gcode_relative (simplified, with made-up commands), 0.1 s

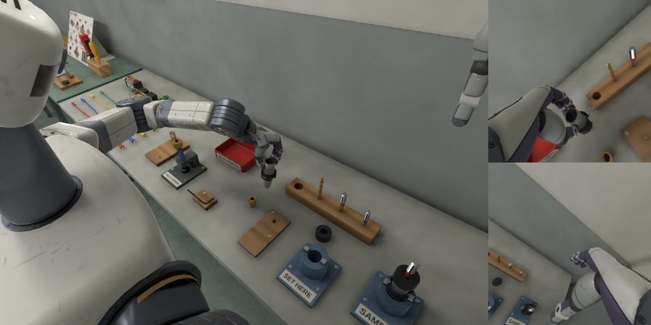R 489 -283 485, 0 0 -100, 100 0 0, 96, tips 15 -12 123, 21 106 124, 4 106 125, -13 107 122, -28 104 102. L 520 98 133, 0 -1 -100, -99 11 0, 21, tips 15 -28 124, 24 -67 125, 6 -62 124, -10 -43 56, -22 -42 51. Camera 78 -309 674, 49 57 -66, 70 -71 -8

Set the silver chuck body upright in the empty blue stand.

T2 G91 G1 X-9.2 Y-19.2 Z5.7 A0.0 B0.0 C0.4 S6.0
